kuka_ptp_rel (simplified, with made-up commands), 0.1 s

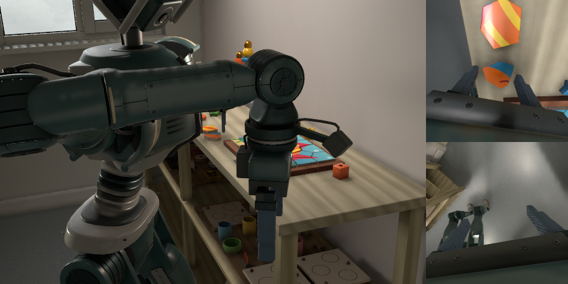R joints -9 109 20 113 -69 92 -152, 357 -394 260, 0 0 -100, 0 -100 0, 110. L joints 103 134 -108 84 -98 81 -123, 38 697 36, 0 0 -100, 97 25 0, 71. Torso joints 434. Base. Camera 411 -993 597, -20 92 -33, 98 20 -3

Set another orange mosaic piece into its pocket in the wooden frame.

L: PTP_REL {A1 0.08, A2 0.03, A3 -0.43, A4 0.01, A5 -0.03, A6 -0.38, A7 0.05}
